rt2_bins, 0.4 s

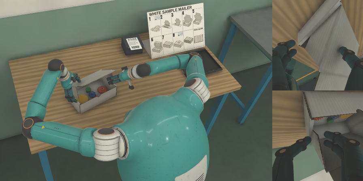R 496 -109 917, 66 32 -68, -21 95 23, 28, tips 0 -23 145, 12 22 146, -12 22 146. L 513 110 940, -1 -38 -93, 67 -69 27, 100, tips 0 60 145, 12 -58 146, -12 -58 147. Base. Camera -416 582 2123, 48 -46 -75, -61 -78 10

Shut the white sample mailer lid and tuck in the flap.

0 125 128 130 128 128 128 194 128 128 128 128 128 128 128 128 128 127 128 127 128 128 128 54 128 128 128 128 128 128 128 128 128 128 128 128
